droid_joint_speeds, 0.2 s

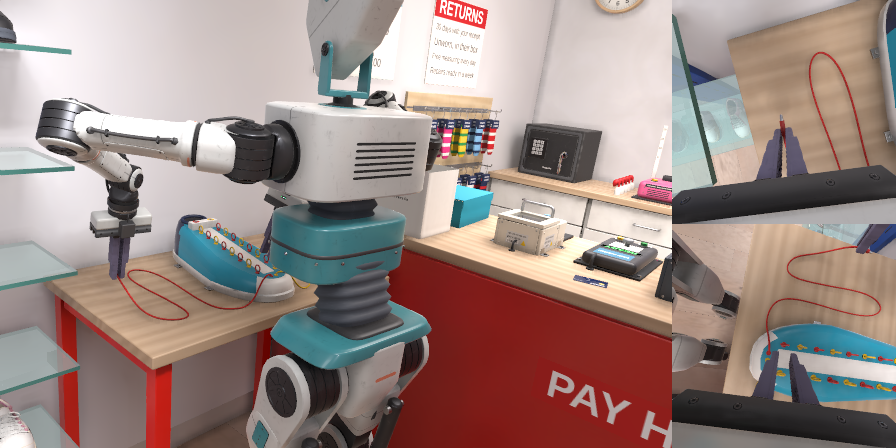R joints 106 31 -124 128 75 -46 3, 353 -49 884, 12 28 -95, 98 10 16, 20. L joints 97 53 -122 101 79 -55 51, 503 296 832, 21 0 -98, -3 -100 0, 7. Torso joints 382. Base. Camera -769 788 1357, 70 -67 -26, -67 -74 10

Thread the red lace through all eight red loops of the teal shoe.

[0.01, 0.00, 0.00, 0.00, 0.01, 0.00, -0.01, 0.84, 0.40, 0.11, -0.06, 0.44, 0.07, -0.13, -0.45, 1.00, -0.003, 0.000, 0.000, 0.00]
